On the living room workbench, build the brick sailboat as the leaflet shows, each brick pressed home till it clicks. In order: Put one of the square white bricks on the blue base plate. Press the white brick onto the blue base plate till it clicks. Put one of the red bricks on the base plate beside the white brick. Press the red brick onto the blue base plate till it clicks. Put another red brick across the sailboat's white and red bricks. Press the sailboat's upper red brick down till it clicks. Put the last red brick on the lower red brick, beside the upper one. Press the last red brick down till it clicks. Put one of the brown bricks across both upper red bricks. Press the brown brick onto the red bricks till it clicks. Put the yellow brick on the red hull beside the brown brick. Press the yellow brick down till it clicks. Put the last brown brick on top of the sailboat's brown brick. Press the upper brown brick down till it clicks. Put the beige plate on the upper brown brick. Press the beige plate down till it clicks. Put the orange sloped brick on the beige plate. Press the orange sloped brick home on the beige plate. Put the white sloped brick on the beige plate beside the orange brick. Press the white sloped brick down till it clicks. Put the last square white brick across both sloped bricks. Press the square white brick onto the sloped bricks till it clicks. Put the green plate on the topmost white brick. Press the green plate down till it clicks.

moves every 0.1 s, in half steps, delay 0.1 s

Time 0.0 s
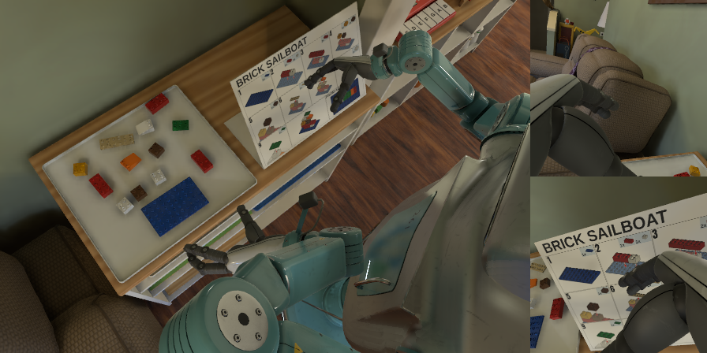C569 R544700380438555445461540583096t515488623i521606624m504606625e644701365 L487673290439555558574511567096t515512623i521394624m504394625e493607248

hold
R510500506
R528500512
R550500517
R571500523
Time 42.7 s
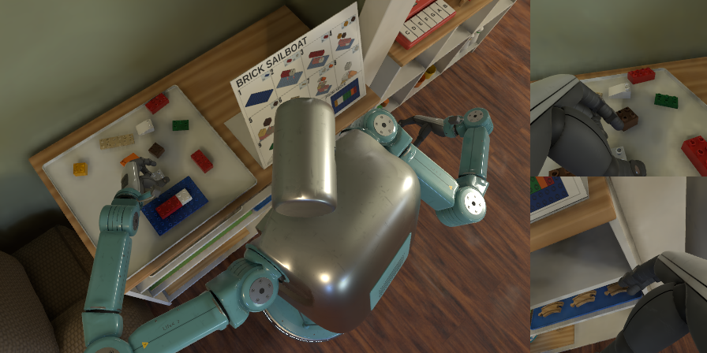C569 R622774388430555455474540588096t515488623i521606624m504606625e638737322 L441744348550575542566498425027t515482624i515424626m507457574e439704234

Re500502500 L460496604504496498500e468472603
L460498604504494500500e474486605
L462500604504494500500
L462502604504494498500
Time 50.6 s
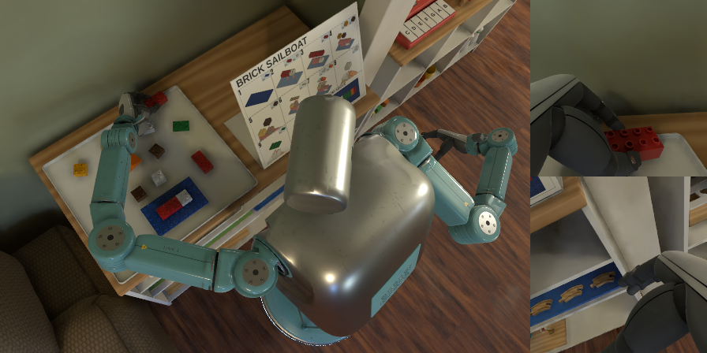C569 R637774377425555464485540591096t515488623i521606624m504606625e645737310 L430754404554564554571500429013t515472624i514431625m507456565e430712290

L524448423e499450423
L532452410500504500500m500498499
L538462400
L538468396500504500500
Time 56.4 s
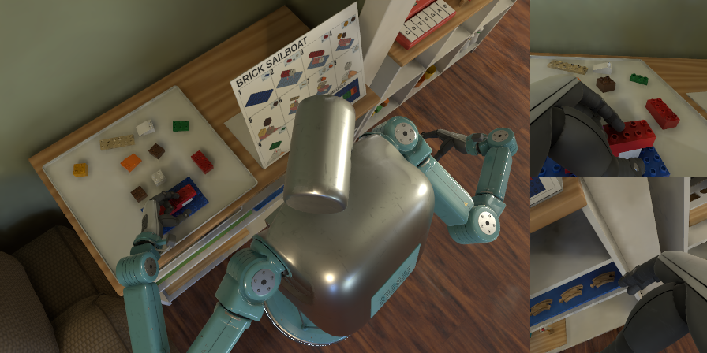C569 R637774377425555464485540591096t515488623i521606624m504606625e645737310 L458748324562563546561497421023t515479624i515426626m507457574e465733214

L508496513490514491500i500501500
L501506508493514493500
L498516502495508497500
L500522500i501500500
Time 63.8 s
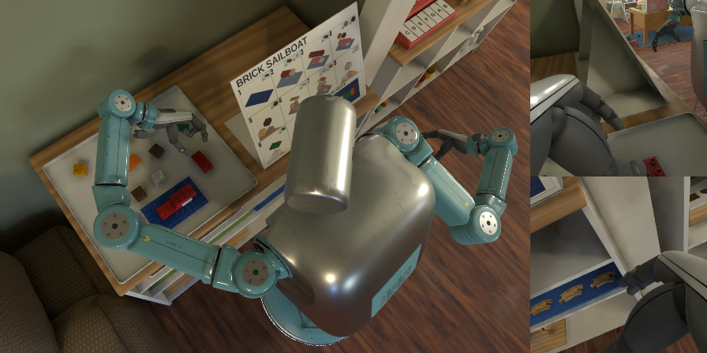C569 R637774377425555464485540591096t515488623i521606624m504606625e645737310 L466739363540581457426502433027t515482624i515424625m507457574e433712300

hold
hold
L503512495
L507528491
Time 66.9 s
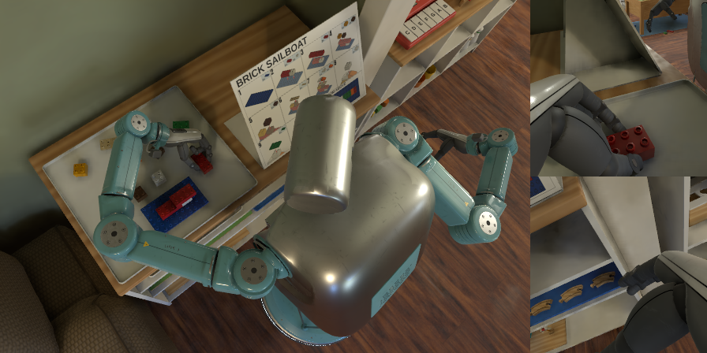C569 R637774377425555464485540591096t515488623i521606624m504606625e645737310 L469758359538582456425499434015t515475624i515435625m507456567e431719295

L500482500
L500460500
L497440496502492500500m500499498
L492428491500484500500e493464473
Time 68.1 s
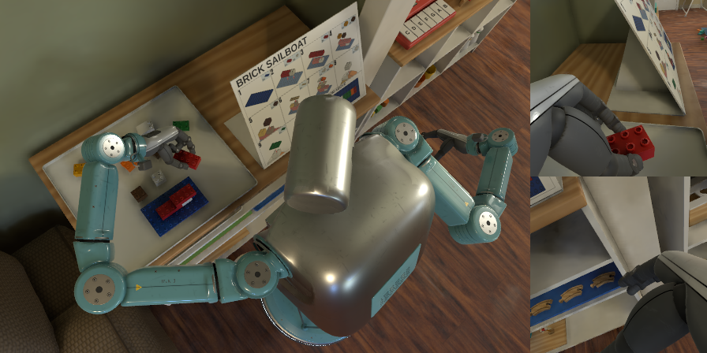C569 R637774377425555464485540591096t515488623i521606624m504606625e645737310 L462730349554582481467500406015t515475624i515435625m507455563e430708269

L472482456500462500500
L472490456500460500500
L472498456500460500500
L474504456500462500500
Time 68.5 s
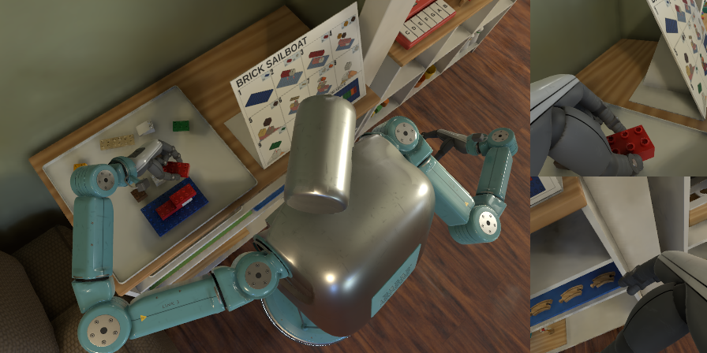C569 R637774377425555464485540591096t515488623i521606624m504606625e645737310 L457726340557582498496500400015t515475624i515435625m507455563e434708251

L475510458500462500500
L475516460498460500500
L475524462498460500500
L478528463500462500500
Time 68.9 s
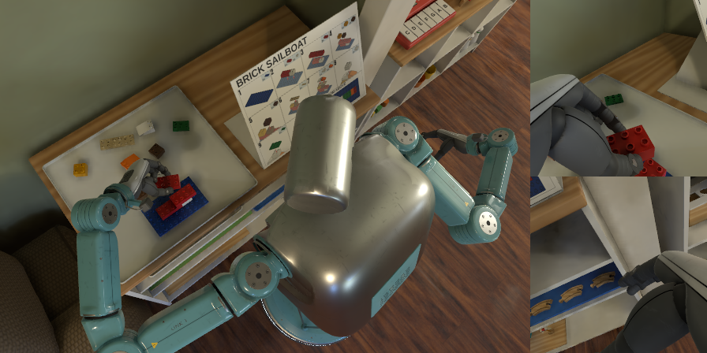C569 R637774377425555464485540591096t515488623i521606624m504606625e645737310 L451729332556582514525500403015t515475624i515435625m507455563e441712236

L480534465500462500500
L485538468500460500500
Re500502500 L486542474498462500500e545522454
L488546478498466500500
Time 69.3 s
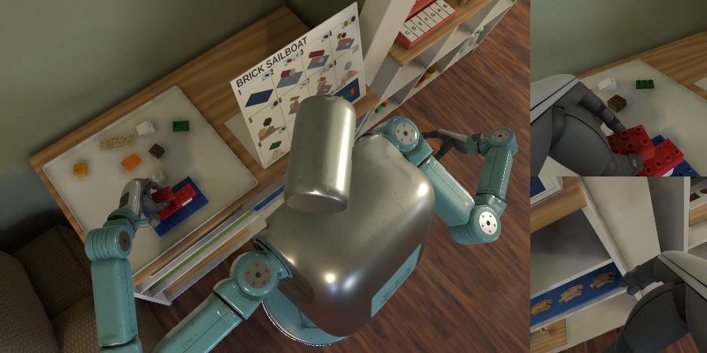C569 R637774377425555464485540591096t515488623i521606624m504606625e645737310 L447736326549582529551500414015t515475624i515435625m507455563e451716223

L491548485500478500500
L496550490500488500500
L499542496
L500532500
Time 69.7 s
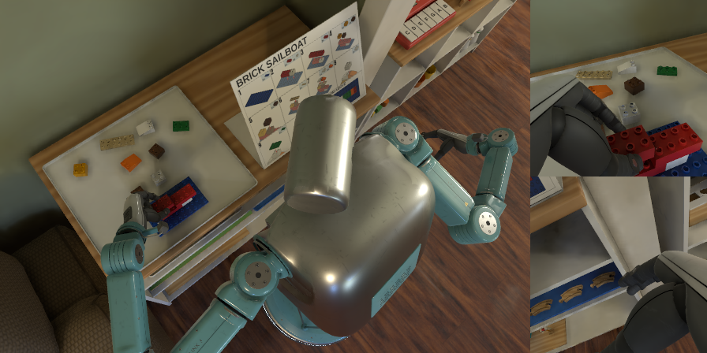C569 R637774377425555464485540591096t515488623i521606624m504606625e645737310 L445747323545582536563499423015t515475624i515435625m507455563e457718217

L500518500
hold
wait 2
L500500502
L502502502500498502500
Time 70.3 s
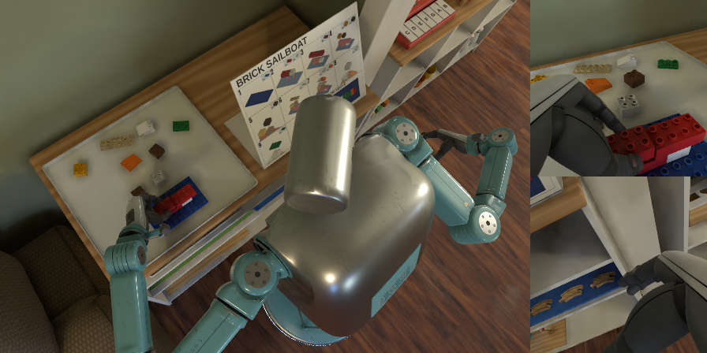C569 R637774377425555464485540591096t515488623i521606624m504606625e645737310 L445750323545582536563499422015t515475624i515435625m507455563e458718217

L502504502
L502504500
L500506500
L500506500
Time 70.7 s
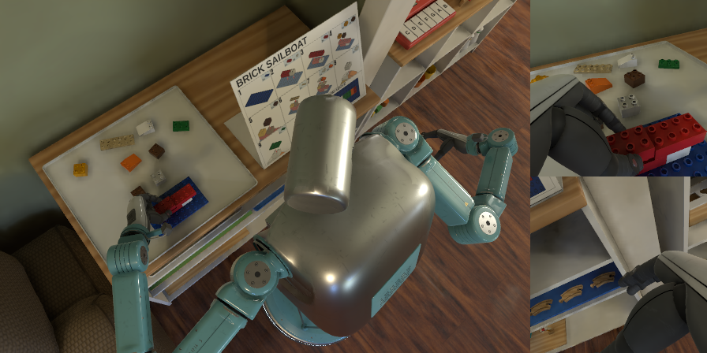C569 R637774377425555464485540591096t515488623i521606624m504606625e645737310 L446750323544582536564500423015t515475624i515435625m507455563e458718217

hold
hold
hold
L502500500500502500500
L502502500
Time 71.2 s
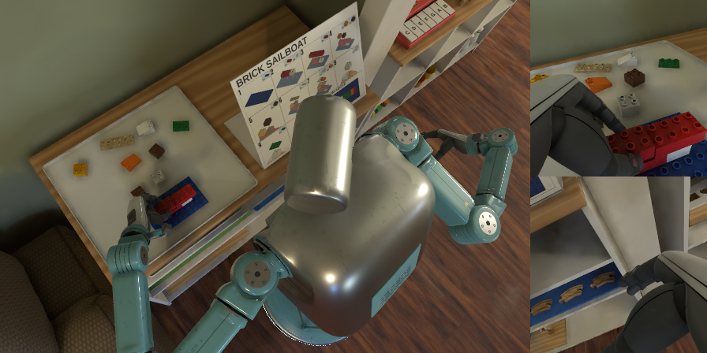C569 R637774377425555464485540591096t515488623i521606624m504606625e645737310 L446751323544582536564500423015t516475624i515435625m507455563e458718217

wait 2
Lt501486497i502513497
L500500500t501495499i501505499
Lt500501500i500499500
L500498500i500499500
L500492500t500502500i500499500
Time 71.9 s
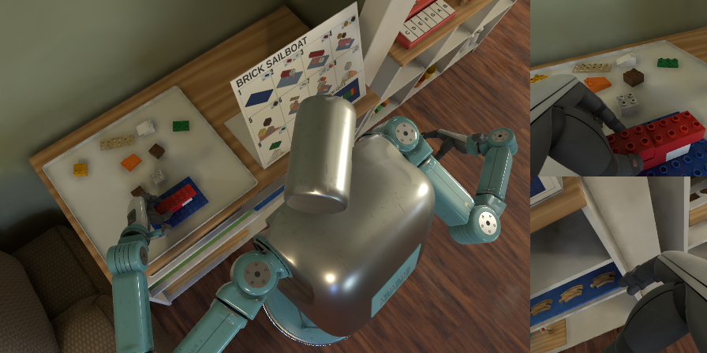C569 R637774377425555464485540591096t515488623i521606624m504606625e645737310 L446751323544582536563500423017t516476624i515433625m507455563e458718217

L502484500t500502500i500498500
L503478493t500504500i500497500
L506476485t500502500
L510484476i500497500m500501504
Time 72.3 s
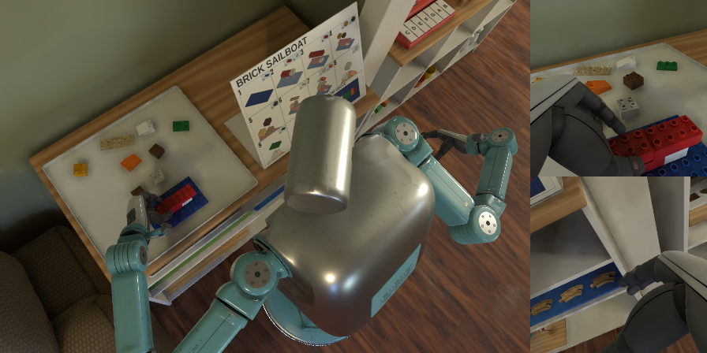C569 R637774377425555464485540591096t515488623i521606624m504606625e645737310 L446748323544582536563500423021t515479624i515431625m507455563e458718216

L514494471t500499500m500502507
L511504478m499502507
L506510487m499500506e515510491
L501520496m499499504e507512495
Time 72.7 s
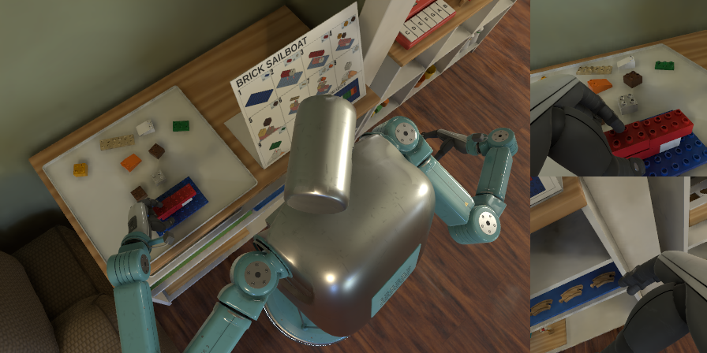C569 R637774377425555464485540591096t515488623i521606624m504606625e645737310 L448746318544582536563500423022t515479624i515428626m507457569e464719213

L500524498m500500502e504502499
L500528498m500499502e504498497
L502530500
Li499498500
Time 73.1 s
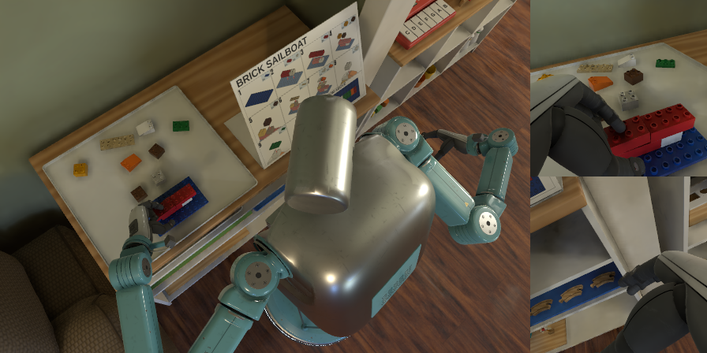C569 R637774377425555464485540591096t515488623i521606624m504606625e645737310 L448748317543582538564502423021t515479624i516429625m506457573e465721212

L504522497i498497501
L506504499i497496501
L509486503
L514484510i497497501
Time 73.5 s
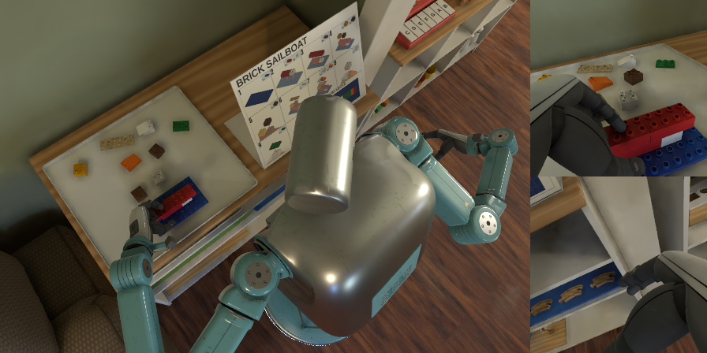C569 R637775377425555464485540591096t515488623i521606624m504606625e645737310 L448749317543582538563502423022t515479624i516428625m506456574e466721211

L519488515i499500500
L514498512i501501500
L507508507
L502518502i501501500
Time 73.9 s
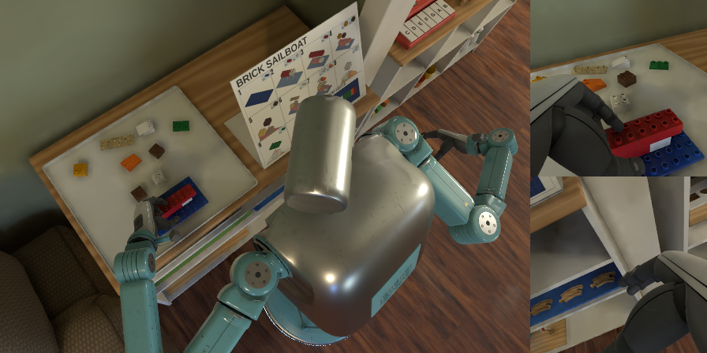C569 R637774377425555464485540591096t515488623i521606624m504606625e645737310 L451747319544582536563500423023t515479624i515426626m506456574e463720213

L500524500
L498522498
L500526498i499499500
L502526498
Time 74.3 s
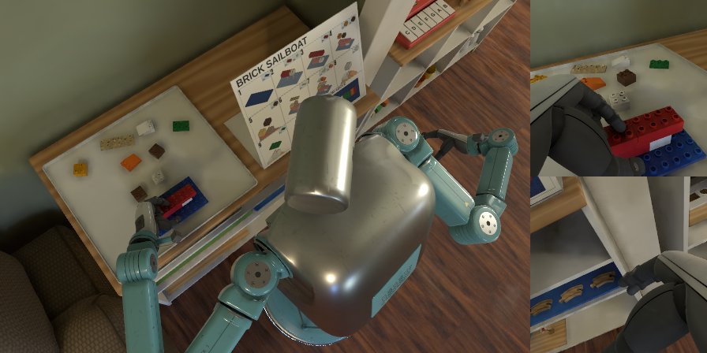C569 R637774377425555464485540591096t515488623i521606624m504606625e645737310 L451749319543582537563502423022t515479624i517428625m506456574e464719213

hold
L504516497i497497501
L504508499
L504506499i497497501
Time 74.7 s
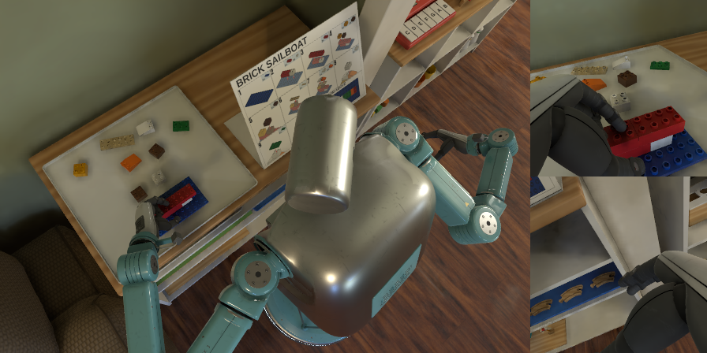C569 R637775377425555464485540591096t515488623i521606624m504606625e645737310 L451749319543582538563503423022t515479624i518429625m506456574e464719212

Li496497500
Li496497500
hold
hold
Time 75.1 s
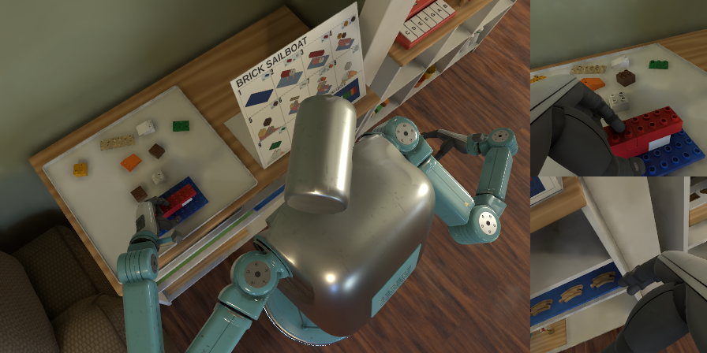C569 R637774377425555464485540591096t515488623i521606624m504606625e645737310 L452748320543582537563502423022t515479624i515427625m506456574e464719213

L498500498t500503500i497494500
L498488498
L495476505499498496500i498494500e489504506
L490468516503494495500i500497500e480502515
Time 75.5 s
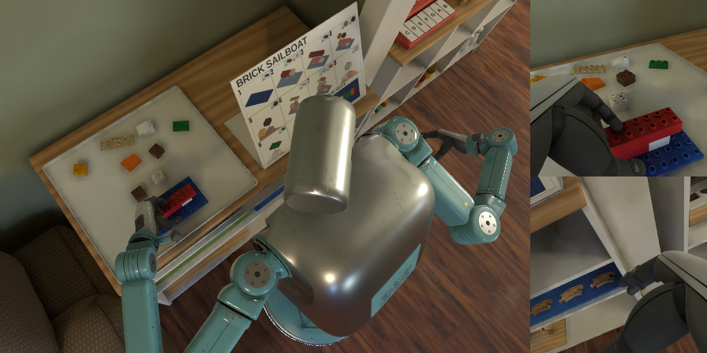C569 R637774377425555464485540591096t515488623i521606624m504606625e645737310 L451747319544582536563500423027t515481624i513423625m506456574e463719213

L474474541507490491500i501502500
L460482563508484489500i502503500
L450494579510482488500
L447502586513484490500
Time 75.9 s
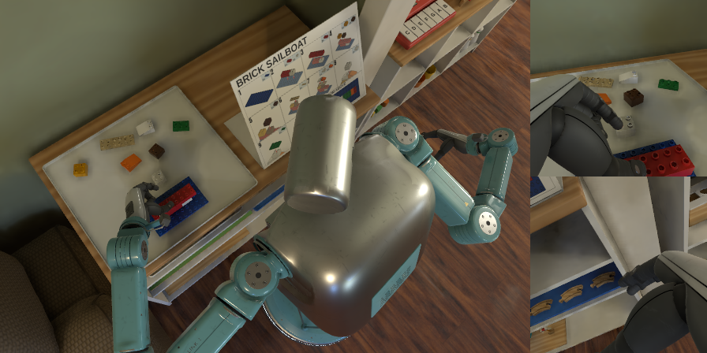C569 R637774377425555464485540591096t515488623i521606624m504606625e645737310 L445742330546577544570499428027t515482624i515423625m506456574e456718218

L446510590513484492500i500501500
L448514592511484492500
L456518586511484492500
L462522577513482492500
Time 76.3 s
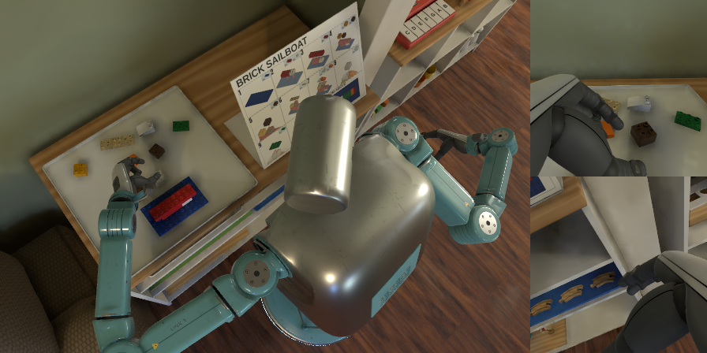C569 R637774377425555464485540591096t515488623i521606624m504606625e645737310 L434743349546570555577500436027t515482624i515424625m506456574e443715233

L477524559511486494500
L490524538508492497500
L497516519
hold
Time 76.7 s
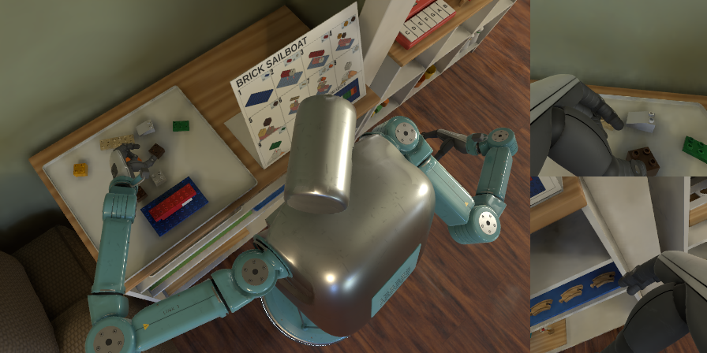C569 R637774377425555464485540591096t515488623i521606624m504606625e645737310 L430748360544564563582500442027t515482624i515424625m506456574e437716243

L500500500500498500500
hold
hold
hold
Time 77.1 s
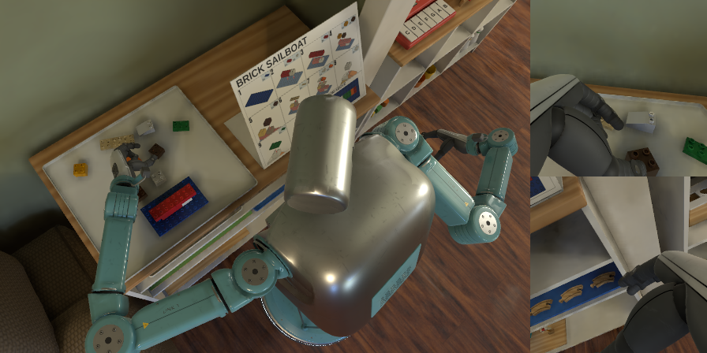C569 R637774377425555464485540591096t515488623i521606624m504606625e645737310 L430748361544564563582500443027t515482624i515424625m506456574e436716244

L506510509
L511522518e491498520
L516536524
L520540525
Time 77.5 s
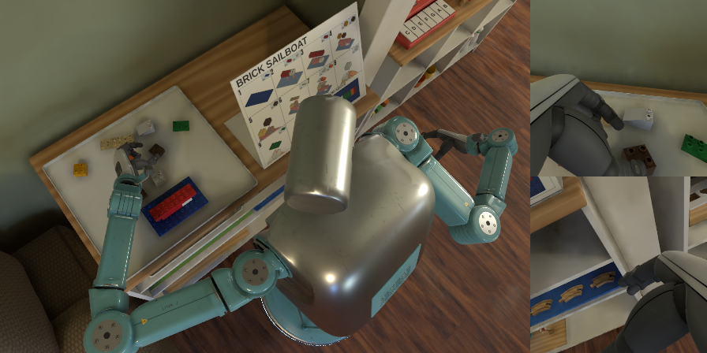C569 R637774377425555464485540591096t515488623i521606624m504606625e645737310 L432751363544564563582500443027t515482624i515424625m506456574e436716245

L515538520500502500500
L510530513
L503518506
hold
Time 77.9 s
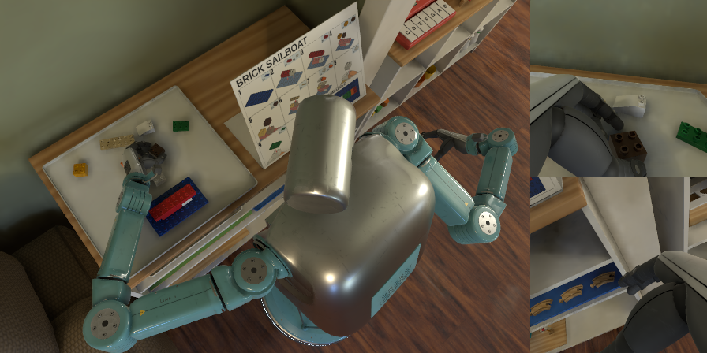C569 R637774377425555464485540591096t515488623i521606624m504606625e645737310 L435758367544564563582500442027t515482624i515424625m506456574e434718250

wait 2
Lt500495500i500505500
hold
Li500505500
Lt500496500i500505500
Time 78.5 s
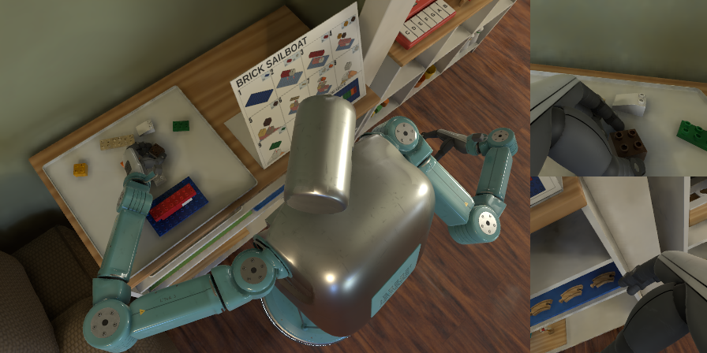C569 R637774377425555464485540591096t515488623i521606624m504606625e645737310 L435759367544564563582500442022t515479624i515427625m506456574e434719250

Lt500496500i500505500
Lt500496500i500505500
Lt500499500i500501500
Lt500493498i501508498m500500499
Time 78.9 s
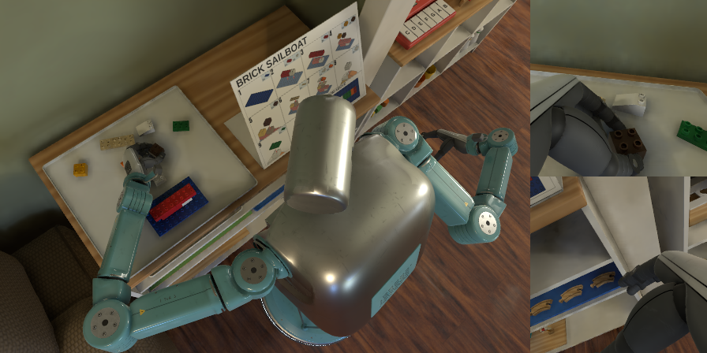C569 R637774377425555464485540591096t515488623i521606624m504606625e645737310 L435759367544564563582500442017t515476625i515432626m506456574e434719250

Lt501486497i502514496m500500497
Lt501482495i502518494
Li502517495m500500497
Lt501482495i502518495m500500497
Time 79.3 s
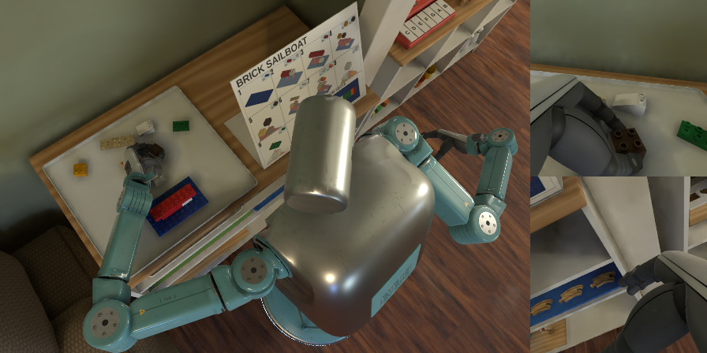C569 R637774377425555464485540591096t515488623i521606624m504606625e645737310 L435759367544564563582500442015t515474624i515433625m506456571e434719250

Lm500500497
Lm500500497
hold
L500498500t502482495m500500497
L500482500
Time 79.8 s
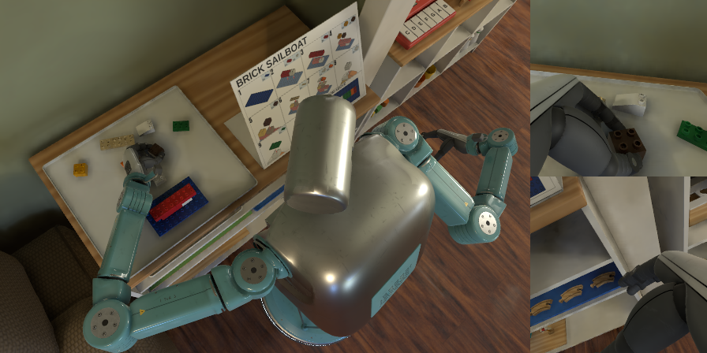C569 R637774377425555464485540591096t515488623i521606624m504606625e645737310 L435759367544564563582500442014t515474624i515433625m506456567e434719250

L501462496m500500497
L510450476500506500500
L518448452500514500500
L527452429500518500500m500499498
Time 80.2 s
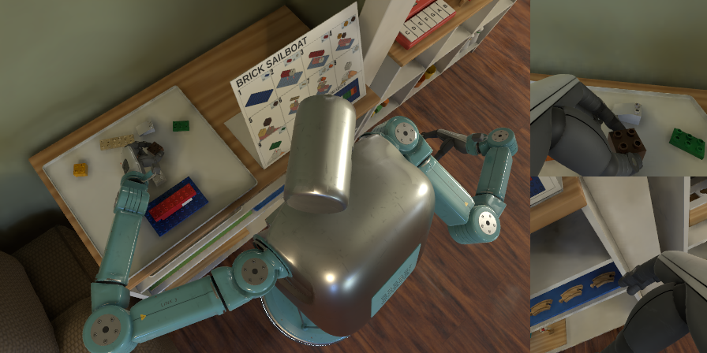C569 R637774377425555464485540591096t515488623i521606624m504606625e645737310 L436751363546564561580500440014t515474624i515433625m506456564e435717248

L534456411500518500500
L539462402500518500500
L540468400500518500500
L539478404500520498500
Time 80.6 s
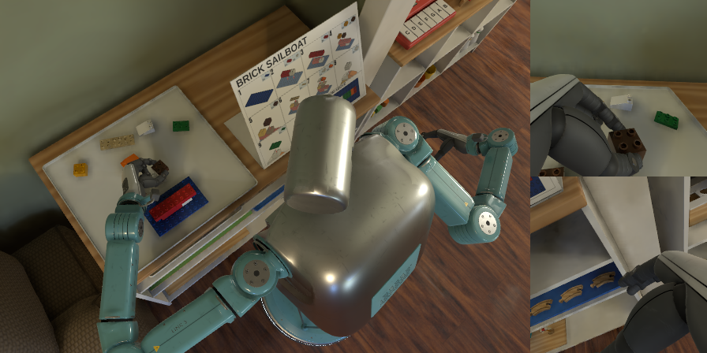C569 R637774377425555464485540591096t515488623i521606624m504606625e645737310 L443742344553565555572500431015t515474624i515433625m506455562e444716231

L536488411500520498500e564518435
L526506435500516500500e551522453
L516522461500512500500e531514477
L507532483
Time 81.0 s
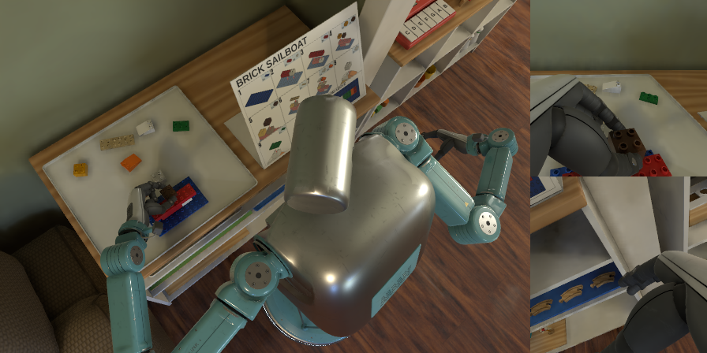C569 R637774377425555464485540591096t515488623i521606624m504606625e645737310 L450741328559564549564501423015t515474624i515433625m506455562e457719217

L501530494
L500518498
hold
hold
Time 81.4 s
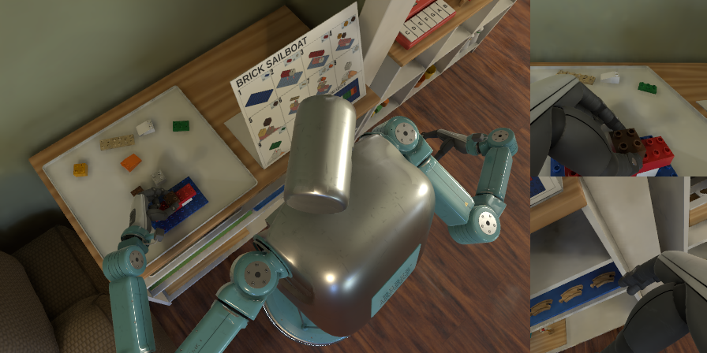C569 R637774377425555464485540591096t515488623i521606624m504606625e645737310 L451746327560564548562500422015t515474624i515433625m506455562e459720216

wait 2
L498502502
L498504502
L500504502502500500500
L500504500
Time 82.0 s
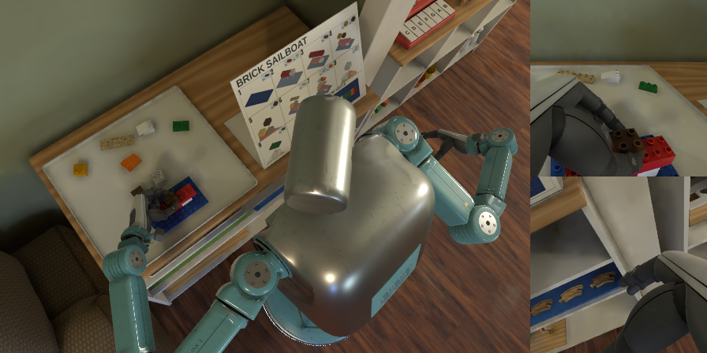C569 R637774377425555464485540591096t515488623i521606624m504606625e645737310 L450746327560564548562500422015t515474624i515433625m506455562e459720216

L500506500
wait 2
Lt500486496i502514496
L500500500t500495499i501505499
Lt500501500i500499500
Lt500501500i500499500
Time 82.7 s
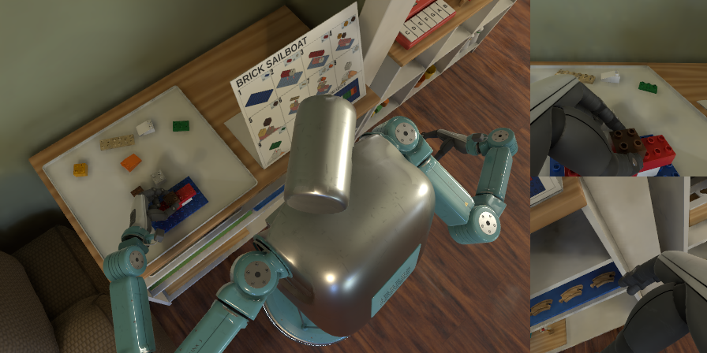C569 R637774377425555464485540591096t515488623i521606624m504606625e645737310 L450747327560564548562501422017t516475624i515432625m506455562e459720216

L500492500t500502500i500498500
L502482500t500502500i500498500
L505476495t500503500i500497500
L508476488t500502500
L515484479i500498500m500501505
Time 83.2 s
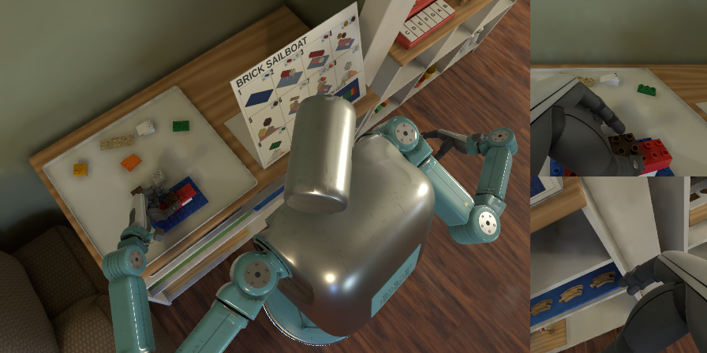C569 R637774377425555464485540591096t515488623i521606624m504606625e645737310 L451744326560564548562501422020t516478624i515429625m506455562e460720215

L518494477m500502507
L513504482m500501508
L506512489m500500506
L503520495m500500502
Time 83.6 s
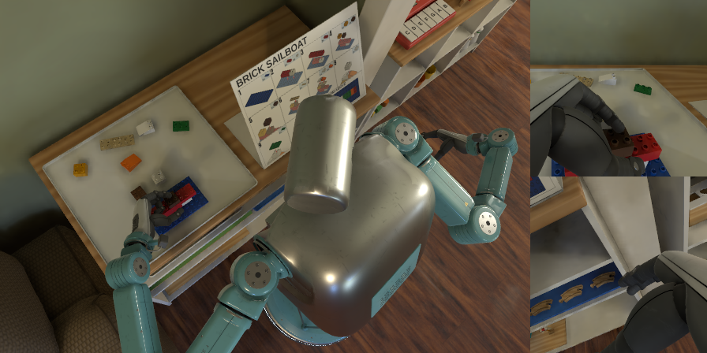C569 R637774377425555464485540591096t515488623i521606624m504606625e645737310 L454742322560564548562501422021t515479624i515428625m506457569e465721212

L502526498m500500502
L500530498m500500502
L500530498
L502528500
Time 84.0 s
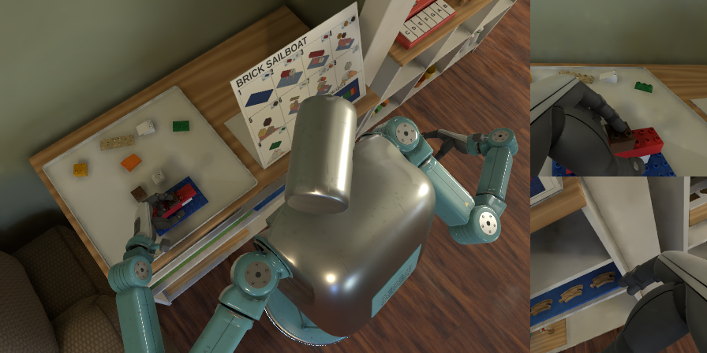C569 R637774377425555464485540591096t515488623i521606624m504606625e645737310 L454744322559563550563503422021t515479624i517428625m506457572e466721211

L504524499m500500501
L504514499i496498500
L504506501i495497500
L504504501i495498500
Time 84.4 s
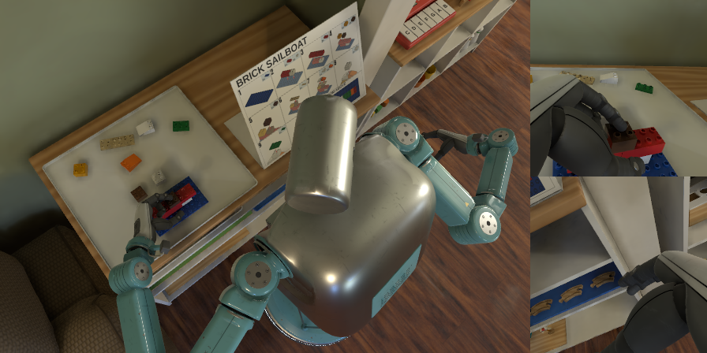C569 R637775377425555464485540591096t515488623i521606624m504606625e645737310 L454745322559563551563504422021t515479624i518428625m506457574e466721211

Le496504501
Li496498501
hold
hold
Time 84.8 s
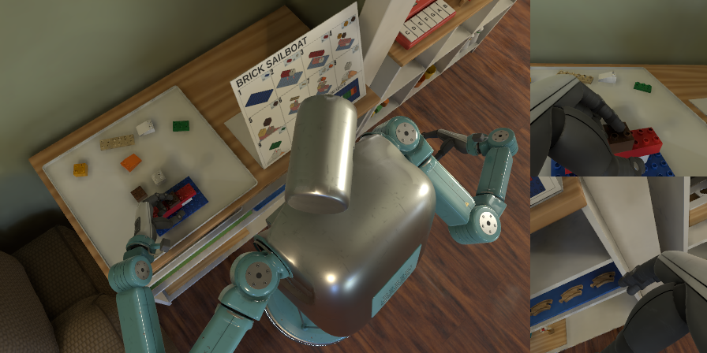C569 R637774377425555464485540591096t515488623i521606624m504606625e645737310 L454744322559563549562503422022t515479624i515427625m506457574e466722211

L500500500t500503500i497495500
L500490500496500499500i497494500
L494476501496496499500i498494500
L487466504498490500500
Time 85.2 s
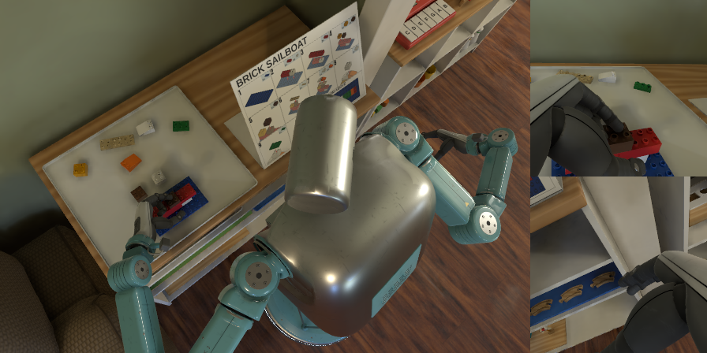C569 R637774377425555464485540591096t515488623i521606624m504606625e645737310 L454743322560564549562502422025t515481624i513424626m506457574e466721211

L471466507500480500500i501501499
L455470509500470500500i502503499
L436474515500464500500i502503500
L420478519500462500500
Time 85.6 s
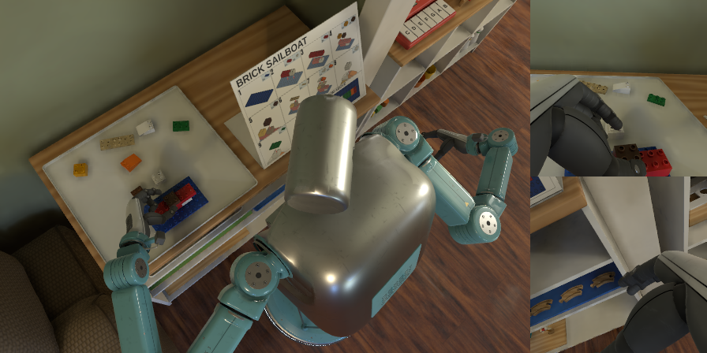C569 R637774377425555464485540591096t515488623i521606624m504606625e645737310 L448736323553564556572501431027t515482624i514423625m506457574e465720212

L409486523500460498500e465492524
L401492527500460500500
L395500529500462500500
L395510528500462500500
